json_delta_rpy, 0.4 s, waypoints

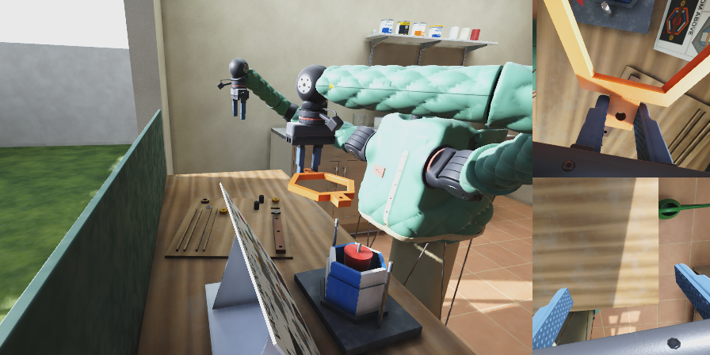R 568 -557 1176, 0 0 -100, 0 -100 0, 110. L 618 179 1125, 1 0 -100, 99 -13 1, 28. Camera 991 786 1344, -37 -87 -32, -92 38 3

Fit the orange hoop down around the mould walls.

{"right": {"position": {"x": 0.6, "y": -1.4, "z": -1.2}}, "left": {"position": {"x": -30.0, "y": 102.9, "z": -34.1}, "rotation": {"roll": 0.4, "pitch": 0.1, "yaw": 3.8}, "grip": 0.00}}
